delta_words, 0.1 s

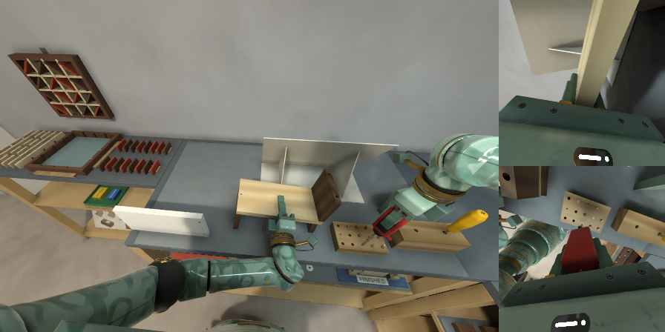R 359 409 214, -1 100 1, 91 0 42, 42. L 103 518 337, 5 -1 100, -16 99 1, 18. Base. Head 5 46. Camera 627, 0 72 70, 100 0 0

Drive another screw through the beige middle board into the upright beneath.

R down 3 near 1 tipaway 0 close 10 L up 1 tipleft 1 close 18 B500500500
